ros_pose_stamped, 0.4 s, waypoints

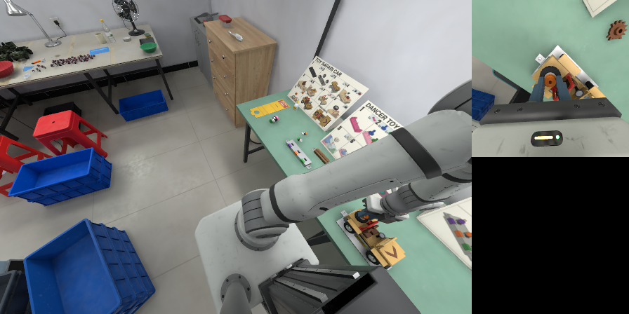R -89 -419 102, 0 0 -100, -69 -73 0, 24. Base. Camera -12 120 757, 51 -24 -83, -42 -91 0
pose: {position: {x: -0.0894, y: -0.4194, z: 0.1022}, orientation: {x: 0.929, y: -0.369, z: -0.001, w: 0.002}}
gripper: {position: 0.0236}
base: {forward: 0.0000, left: 0.0000, turn_left: 0.000}

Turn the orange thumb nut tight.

pose: {position: {x: -0.0894, y: -0.4202, z: 0.1019}, orientation: {x: 0.660, y: -0.751, z: 0.001, w: 0.002}}
gripper: {position: 0.0003}
base: {forward: -0.0002, left: -0.0001, turn_left: 0.001}
